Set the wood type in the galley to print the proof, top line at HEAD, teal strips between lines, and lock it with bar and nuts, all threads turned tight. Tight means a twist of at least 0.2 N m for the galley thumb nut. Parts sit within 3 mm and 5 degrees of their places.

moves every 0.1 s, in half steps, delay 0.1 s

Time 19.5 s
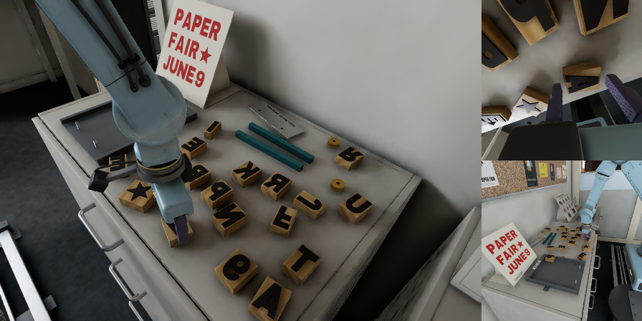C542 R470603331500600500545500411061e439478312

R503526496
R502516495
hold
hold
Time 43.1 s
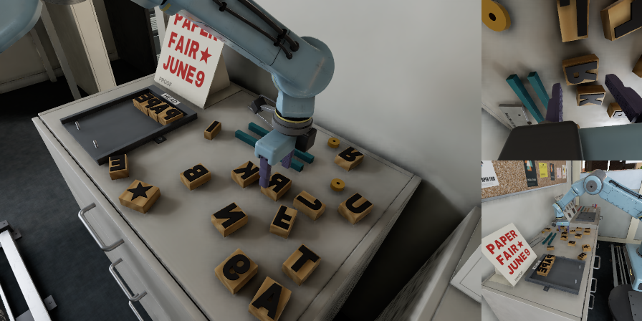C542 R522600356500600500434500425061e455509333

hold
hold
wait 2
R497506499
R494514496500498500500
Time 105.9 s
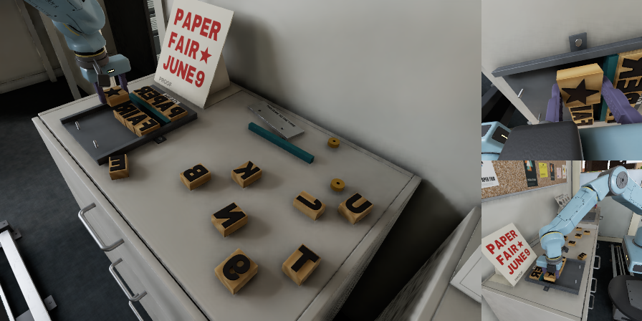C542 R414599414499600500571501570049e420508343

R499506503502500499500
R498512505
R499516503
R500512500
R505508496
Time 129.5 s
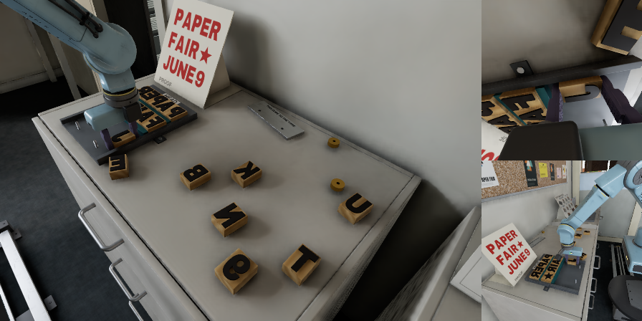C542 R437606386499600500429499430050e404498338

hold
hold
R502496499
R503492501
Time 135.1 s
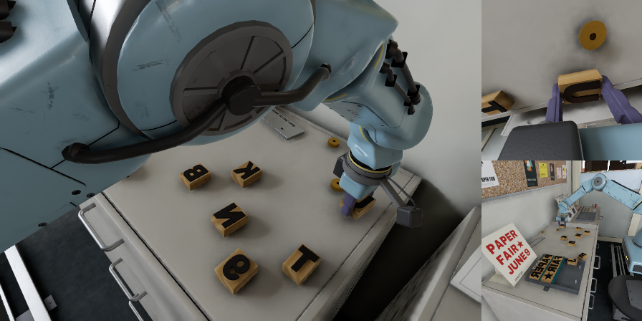C542 R547603333499600501580500560049e491512289

R454472520
R422476532500498500500
R396478543500496500500
R385482548498496501500
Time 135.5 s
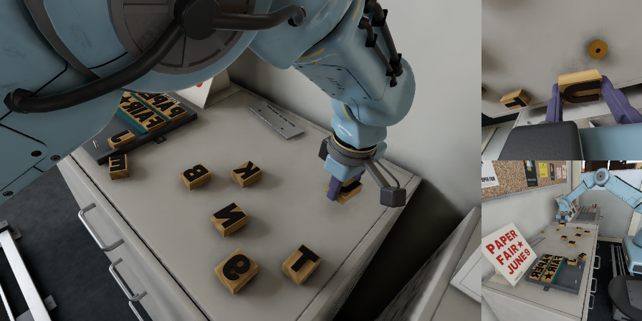C542 R537596337499600501580500560049e485503290

R382486549498496501500
R377488549500496500500
R379490548500496500500
R383494547500496500500
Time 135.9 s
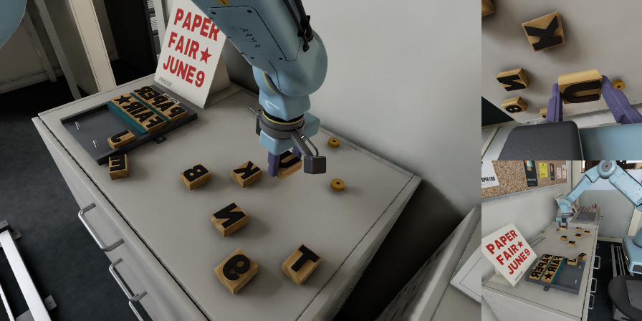C542 R515593346499600500578500562049e473492296

R382496549500496500500
R377498549501496502500
R378500551501496502500
R380502550500496500500
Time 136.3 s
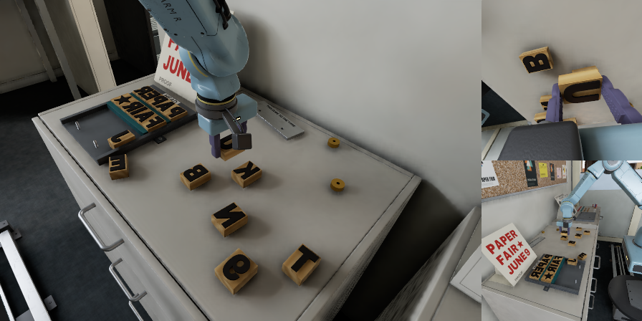C542 R485592358499600501576500565049e460486303

R378504551500496500500
R381506548500494500500
R379508548
R381512548500496500500
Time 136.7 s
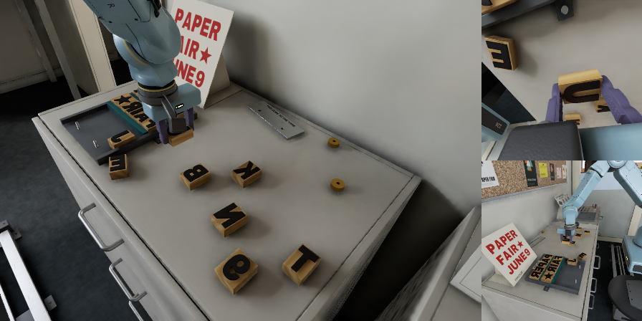C542 R459593369499600501574500567049e448484312

R384514549501496502500
R389516546501496502500
R398518542500496500500
R426516531
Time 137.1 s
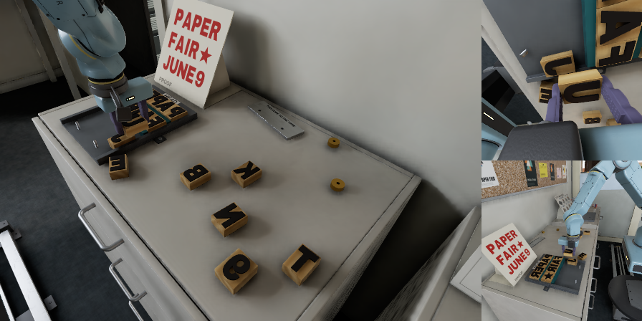C542 R436595378499600500572500569049e435486322

R456512519
R482506509
hold
R500500500
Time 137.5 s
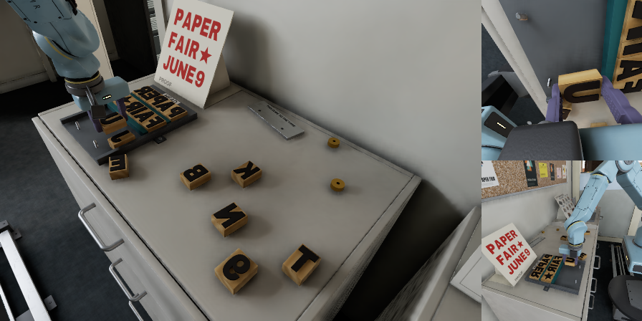C542 R422599384499600500571500570049e429489327

hold
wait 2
R500506500
R498514501
R498520501
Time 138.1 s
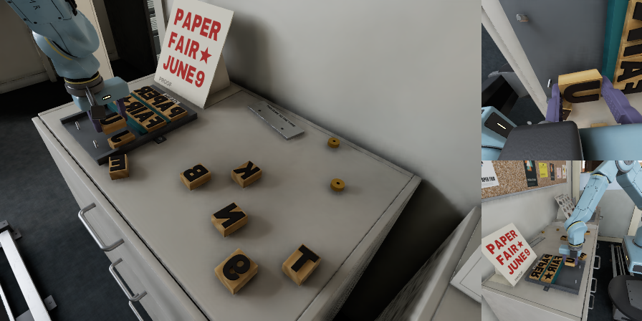C542 R422599384499600500571500570049e429489327

R500522500
R502524499
R503522496
R503514496
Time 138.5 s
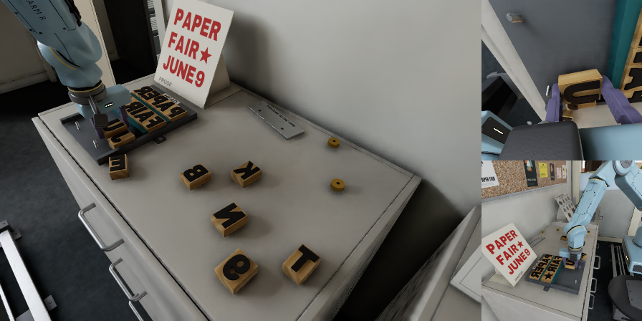C542 R422604384499600500571500570049e429492330

hold
R502500499
hold
hold
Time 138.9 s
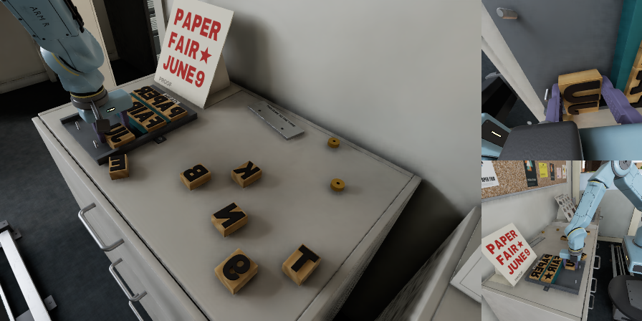C542 R422606383499600500571500570049e429493330

hold
R500500500500500500510
R500500500500500500505
hold
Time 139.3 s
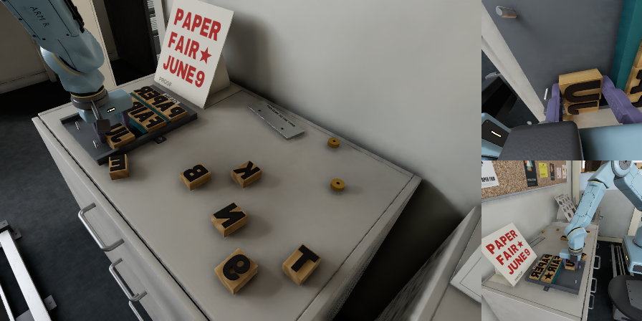C542 R422606383499600500571500570055e429493330

hold
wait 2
R500498500
R497494499
R497482499
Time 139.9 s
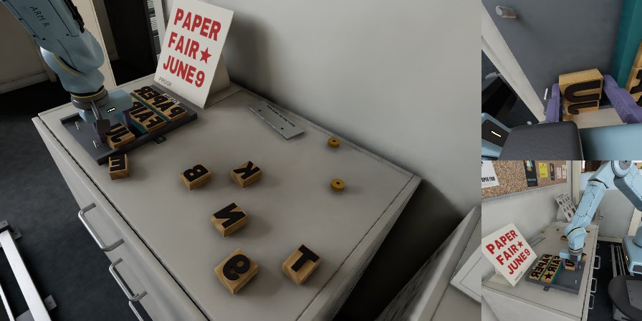C542 R422606383499600500571500570055e429493330

R499470498
R509466491
R523470478
R547472460500502500500
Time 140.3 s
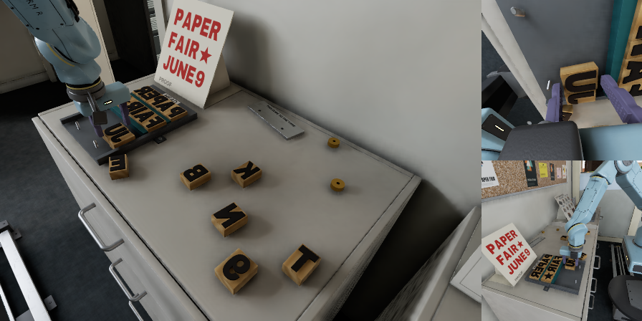C542 R422601383499600500571500570055e429489327

R573474439500504500500
R587478423500506500506
R591484417500506500500
R592488419500504500500
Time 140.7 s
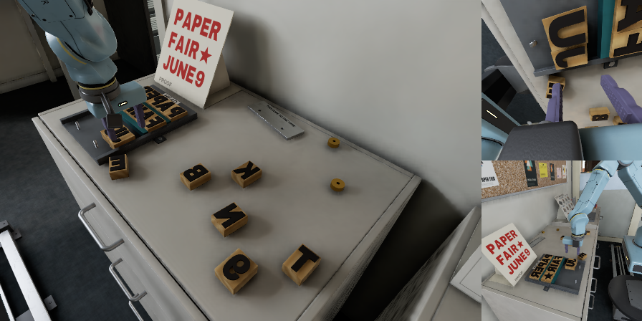C542 R437595370499600501573500568055e437482316

R596492417498504501500
R595498415498506501500
R593504416500506500500
R595508415500506500500
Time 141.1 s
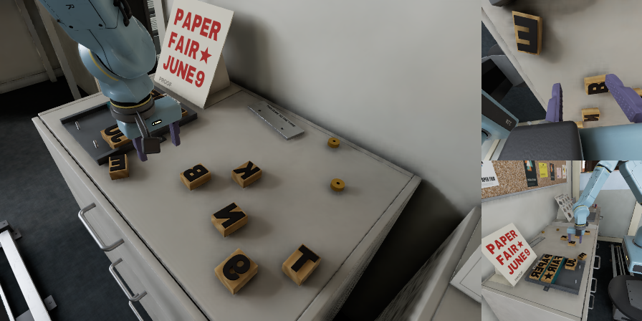C542 R457593352499600501576500565061e447478303

R594512418500504500500
R590518420499504498500
R584522425499506498500
R568520439
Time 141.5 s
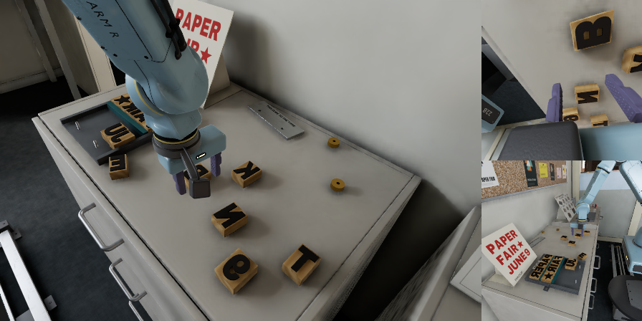C542 R477596334499600501578500563061e457478292

R547518460500502500500
R524510480
R510504493
hold
